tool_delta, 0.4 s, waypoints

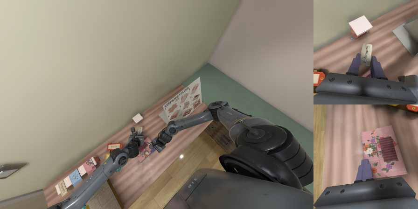R -33 881 34, -45 80 -39, -66 0 75, 0. L -131 805 149, 3 82 57, 100 0 -5, 32. Base. Camera 922, 0 90 44, 100 0 0

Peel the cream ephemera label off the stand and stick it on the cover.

R495497504500499500500 L460503493481500527497
